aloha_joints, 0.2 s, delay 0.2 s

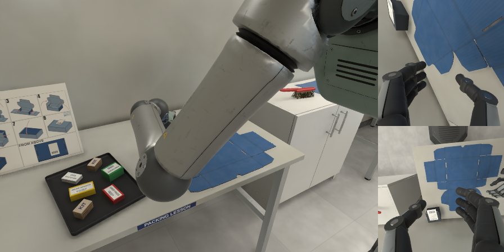R joints 124 25 -120 100 -70 28 71, 541 -140 399, 0 0 -100, 0 100 0, 60, tips 0 -40 145, 23 38 147, 0 38 147, -23 38 147. L joints 13 29 -18 89 -39 -30 25, 641 193 112, 62 -38 -68, -48 50 -72, 60, tips 0 39 145, 23 -38 146, 0 -38 146, -23 -38 146. Torso joints 868. Base. Camera -124 516 577, 76 -43 -48, -48 -88 2
[0.222, 0.507, -0.314, 1.546, -0.679, -0.519, 0.443, 0.47, 0.000, 0.039, 0.145, 0.023, -0.038, 0.146, 0.000, -0.038, 0.146, -0.023, -0.038, 0.146, 2.162, 0.430, -2.099, 1.737, -1.228, 0.481, 1.247, 0.48, 0.000, -0.040, 0.145, 0.023, 0.038, 0.147, 0.000, 0.038, 0.147, -0.023, 0.038, 0.147, 0.868, 0.000, 0.000, 0.000]

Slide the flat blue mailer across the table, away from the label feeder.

[0.163, 0.481, -0.240, 1.534, -0.670, -0.552, 0.565, 0.48, 0.000, 0.039, 0.145, 0.023, -0.039, 0.147, 0.000, -0.039, 0.147, -0.023, -0.039, 0.147, 2.161, 0.430, -2.100, 1.736, -1.227, 0.480, 1.247, 0.48, 0.000, -0.040, 0.145, 0.023, 0.038, 0.147, 0.000, 0.038, 0.147, -0.023, 0.038, 0.147, 0.869, 0.000, 0.000, 0.000]
